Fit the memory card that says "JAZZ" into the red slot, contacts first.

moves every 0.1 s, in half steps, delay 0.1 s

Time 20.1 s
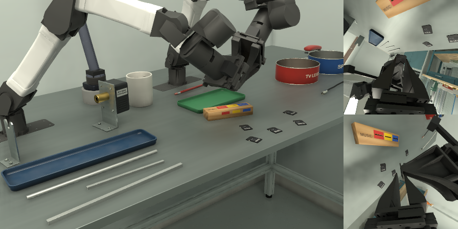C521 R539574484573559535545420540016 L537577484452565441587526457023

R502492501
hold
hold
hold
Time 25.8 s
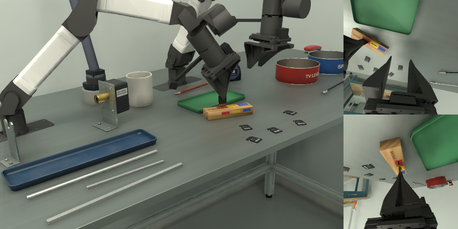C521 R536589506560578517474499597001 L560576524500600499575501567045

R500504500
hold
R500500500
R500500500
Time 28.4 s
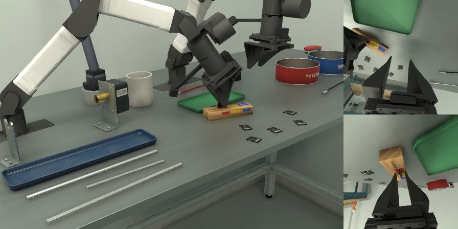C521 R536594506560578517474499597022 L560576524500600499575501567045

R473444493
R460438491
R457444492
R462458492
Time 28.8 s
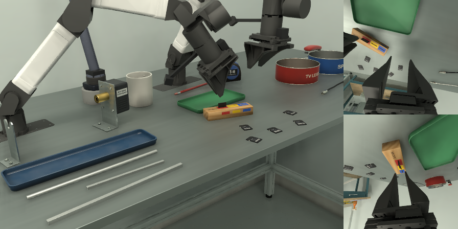C521 R532584505559579517474499597022 L560576524500600499575501567045

R472470494
R482480497
hold
R496496500
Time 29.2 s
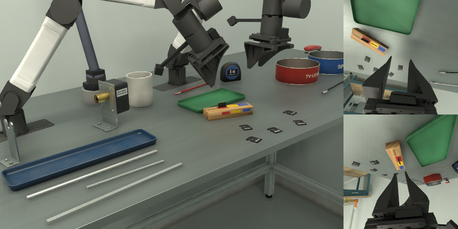C521 R526578504559579517474499597022 L560576524500600499575501567045

hold
hold
hold
hold
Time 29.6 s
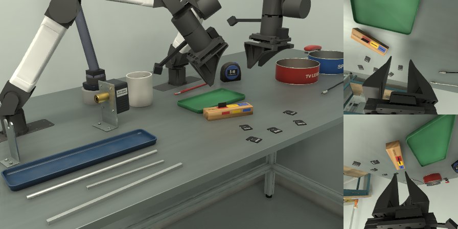C521 R526578504559579517474499597022 L560576524500600499575501567045

hold
hold
hold
hold
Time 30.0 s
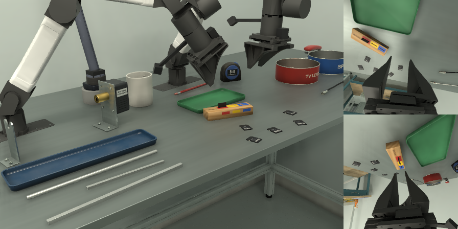C521 R526578504559579517474499597022 L560576524500600499575501567045

hold
hold
hold
hold
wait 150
done
